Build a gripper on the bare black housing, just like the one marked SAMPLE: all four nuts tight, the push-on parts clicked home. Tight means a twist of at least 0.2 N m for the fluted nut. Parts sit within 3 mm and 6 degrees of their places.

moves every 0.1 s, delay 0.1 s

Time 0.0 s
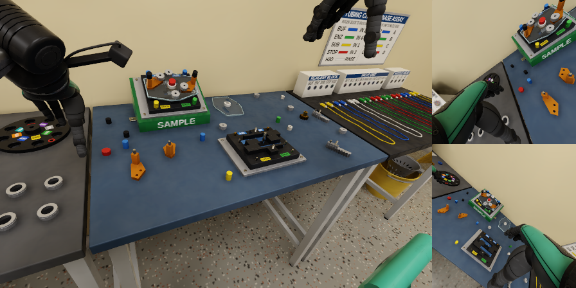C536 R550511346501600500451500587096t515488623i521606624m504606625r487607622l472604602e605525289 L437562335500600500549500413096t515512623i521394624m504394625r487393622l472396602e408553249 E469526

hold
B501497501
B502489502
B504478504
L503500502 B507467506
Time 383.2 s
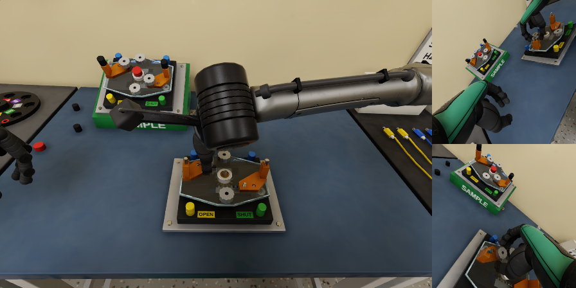C543 R496574315500600503499497600033t515523624i524570625m506571625r490541564l478540555e582523299 L425564294500600500458500409021t515472625i524435626m506436626r490460566l478461560e374554209 E484532

R500500499500486500500r500500501l500500502
R501500500500473500500l500500501e527500484
R501500500500456500500
R501499499500445500500
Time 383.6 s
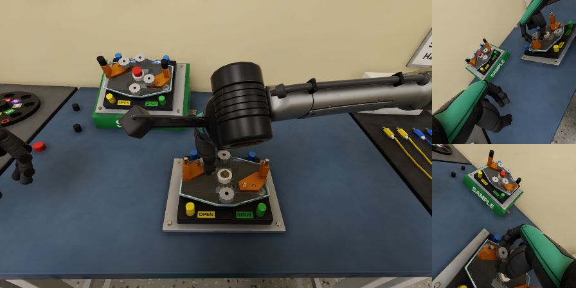C543 R496574315500600502478498598030t515524624i524569625m506569625r490540566l479539559e588524296 L425565294500600500458500409021t515472625i524435626m506436626r490460566l478461560e374554209 E484532

R502500499500445501500
R501499501500449501500
R501500502499451501500
R500500501499452501500
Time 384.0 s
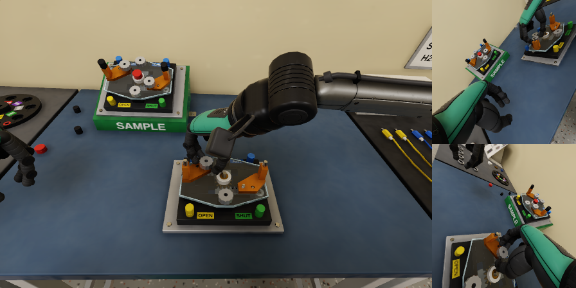C543 R496575315499600501418498557030t515524624i524569625m506569625r490540566l479539559e601528287 L425565294500600500458500409021t515472625i524435626m506436626r490460566l478461560e374555209 E484532

R500499501499457502500
R500499500500474502500
R500499500500490501500
hold
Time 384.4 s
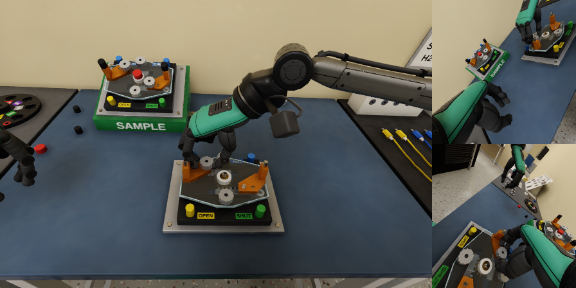C543 R496575315497600500400497506030t515524624i524569625m506569625r490540566l479539559e601530287 L425565294500600500458500409021t515472625i524435626m506436626r490460566l478461560e374554209 E484532

hold
hold
Rt500503500i500496500m500496500
Rt500504500i500495500m500495500
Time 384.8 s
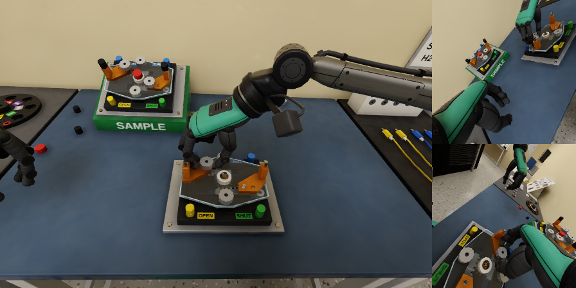C543 R496575315497600500400497504029t515524624i524569625m506569625r490540566l479539559e601531287 L425565294500600500458500409021t515472625i524435626m506436626r490460566l478461560e374554209 E484532

R500500500500501500500t500504500i500495500m500495500e500496500
R500500500500502500500t500504500i500495500m500495500
R501500500500503500500t500501500i500499500m500499500
R501500499500505500500t502516495i498492497m500492496r500500499l500500499
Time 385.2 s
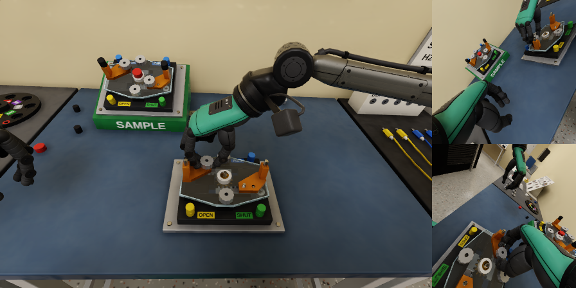C543 R496574315497600500400497506022t515527624i524564626m506564626r490540566l479539559e601529287 L425565294500600500458500409021t515472625i524435626m506436626r490460566l478461560e374554209 E484532

R501500499500512500500t504533486i497484494m500485492r500500497l501500497
R500499499500519500500t506542478i497478491m499479489
R500499499500522500500t506540479r500500497l501501497
R499499499500523500500t506540480i496477491m499479490r500500497l501500498
